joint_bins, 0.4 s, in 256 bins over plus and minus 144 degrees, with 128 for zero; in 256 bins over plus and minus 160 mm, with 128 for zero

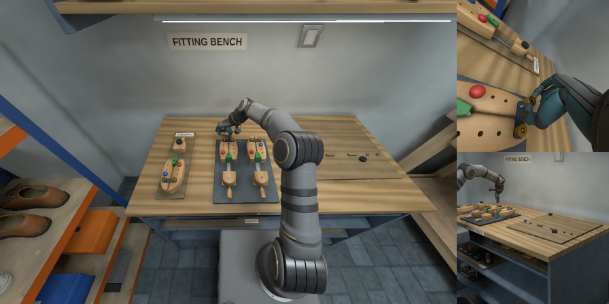R joints 3 42 19 72 23 47 -67, 585 181 79, 0 0 -100, 45 90 0, 6, tips 15 25 90, 15 51 92, 5 38 53. Torso joints 474. Base. Head 0 49. Camera 18 159 623, 65 0 -76, 0 -100 0

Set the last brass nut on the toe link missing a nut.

128 129 128 129 128 127 127 0 128 128 128 128 128 128 128 128 128 128 128 128 128 128 128
